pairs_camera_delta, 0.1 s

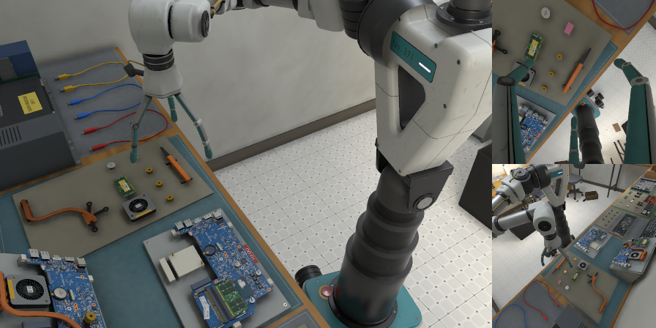R -171 -50 947, 0 74 68, 82 -39 42, 175, tips 0 -96 200, 83 48 200, -83 48 200. Base. Camera 694, 0 -74 -68

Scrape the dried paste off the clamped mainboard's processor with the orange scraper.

position x=+1 y=+16 z=+14 index index_x=+0 index_y=+0 index_z=+0 middle middle_x=+0 middle_y=+0 middle_z=+0 | base forward=+0 left=+0 turn_left=+0.0
